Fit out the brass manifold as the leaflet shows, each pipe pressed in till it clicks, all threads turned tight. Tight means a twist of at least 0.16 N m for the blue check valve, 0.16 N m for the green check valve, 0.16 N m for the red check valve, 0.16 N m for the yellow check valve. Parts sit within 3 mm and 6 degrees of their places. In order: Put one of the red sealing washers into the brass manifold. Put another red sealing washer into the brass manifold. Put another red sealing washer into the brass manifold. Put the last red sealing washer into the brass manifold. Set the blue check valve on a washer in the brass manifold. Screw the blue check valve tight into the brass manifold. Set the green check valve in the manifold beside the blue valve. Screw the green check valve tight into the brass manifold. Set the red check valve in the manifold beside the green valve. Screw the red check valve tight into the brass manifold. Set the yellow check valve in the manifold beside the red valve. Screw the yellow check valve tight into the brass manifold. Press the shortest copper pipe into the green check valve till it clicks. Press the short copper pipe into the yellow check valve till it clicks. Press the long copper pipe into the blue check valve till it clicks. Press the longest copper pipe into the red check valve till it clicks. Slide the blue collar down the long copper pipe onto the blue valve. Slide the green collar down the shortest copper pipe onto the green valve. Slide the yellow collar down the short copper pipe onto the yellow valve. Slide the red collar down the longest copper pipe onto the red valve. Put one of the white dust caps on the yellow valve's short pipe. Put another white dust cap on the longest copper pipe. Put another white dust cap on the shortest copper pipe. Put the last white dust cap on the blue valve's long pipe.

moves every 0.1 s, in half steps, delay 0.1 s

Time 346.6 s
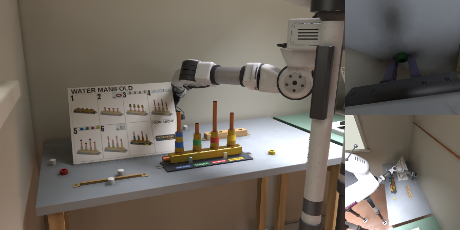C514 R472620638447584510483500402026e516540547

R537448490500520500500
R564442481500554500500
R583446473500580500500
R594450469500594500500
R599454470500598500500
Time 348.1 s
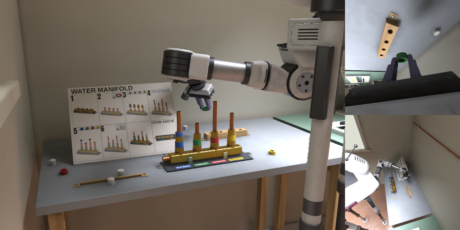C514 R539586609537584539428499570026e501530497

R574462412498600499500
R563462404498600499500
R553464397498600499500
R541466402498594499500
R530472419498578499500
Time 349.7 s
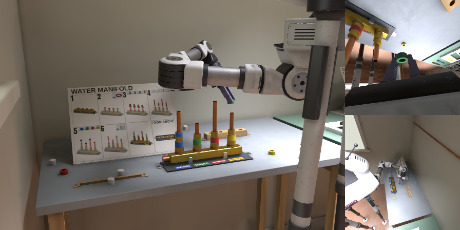C514 R555573573549584478541500591026e497534501

B520533500
B522537500
B523540500
B524541500
B525542500
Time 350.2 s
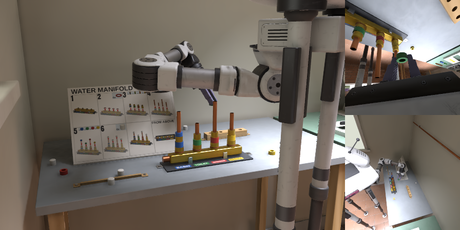C514 R533573566550584478541500591026e472534493

B525542500
B524541500
B523539500
B521536500
B519532500
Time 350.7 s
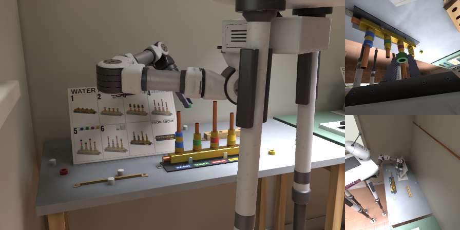C514 R509573558550584478541500591026e449534486

B517528500
B514523500
B510517500
B506510500
hold
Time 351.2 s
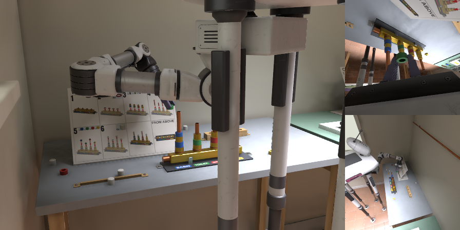C514 R495573554550584478541500591026e436534482

hold
hold
hold
hold
R525504490500526500500
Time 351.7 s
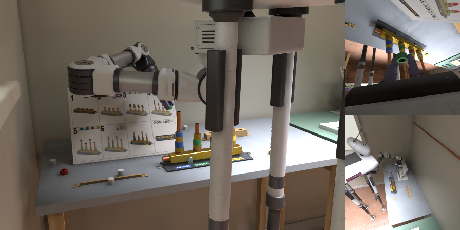C514 R495573554550584478541500591026e436534482

R556508479500554500500
R579514473500578500500e514494595
R587516470500588500500e525470609
R577514472500580500500e534456605
R560508479500562500500e532452579
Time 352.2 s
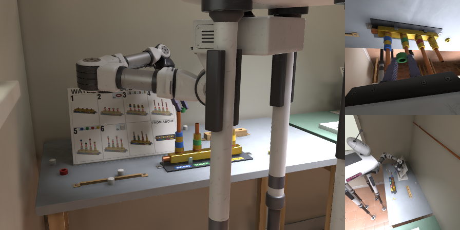C514 R511576548529584454585500553026e441530505

R532504490498534499500e520468544
hold
R500500500
hold
hold
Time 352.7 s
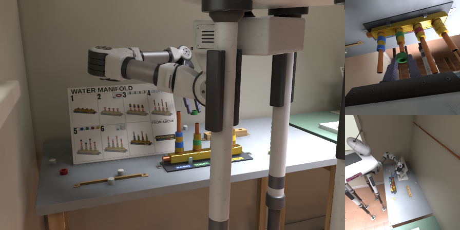C514 R517576546519584448594500534026e444526511

hold
hold
R502500501
hold
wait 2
R506512480
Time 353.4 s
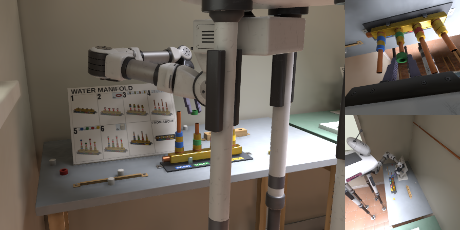C514 R517576546519584448594500535026e444526511

R513526462
R512532463
R506528479
R502526492
R501526498
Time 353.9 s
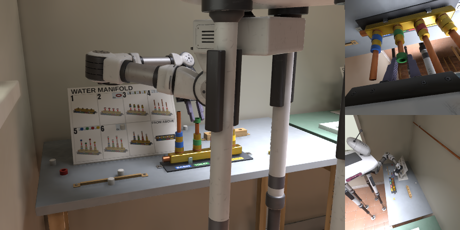C514 R519583539519584448594500535026e442529508

R500536500
R500546500
R500542500502500501500e499514502
R500528500
R500514500
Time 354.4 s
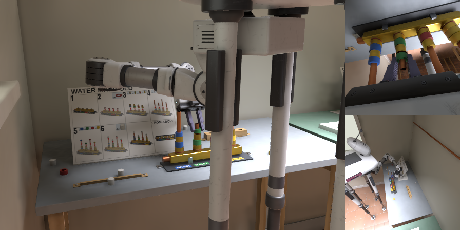C514 R519593539519584449594500534026e442534509

hold
hold
R500504500500500500519
hold
hold
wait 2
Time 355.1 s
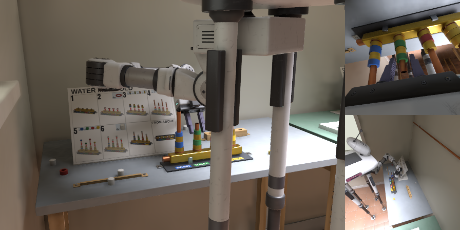C514 R520594539519584449594500534045e442534509

hold
R498484508
R497460523500502500500
R507446544500504500500
R529444562500508500500
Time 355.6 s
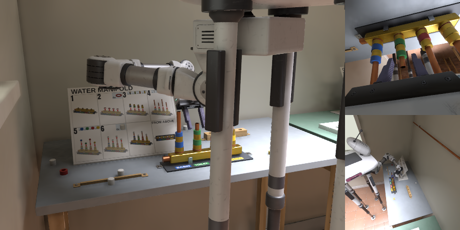C514 R520587544518584449594500533045e444531512

R557462569500512500500
R580490563500514500500e564494604
R593518552500512500500e570506601
R597536543501512498500e573518594
R598544537501512498500
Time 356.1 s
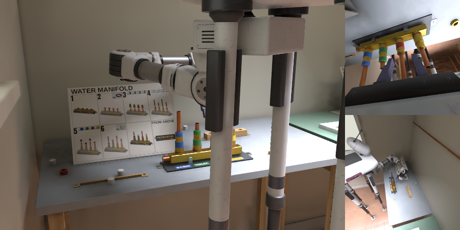C514 R540586560512584447597500522045e460531537

R599548530500512500500
R603550523500510500500
R604548517501510498500
R602548507501512498500
R602548494501512498500
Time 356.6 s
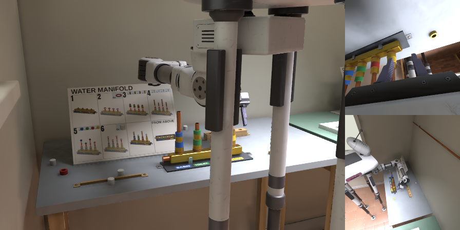C514 R567598565506583445599500511045e483539556

R602546480502512501500
R598542467502512501500e588520534
R587534461501510498500e577514526
R571528467501508498500e559516517
R546520476e542518510
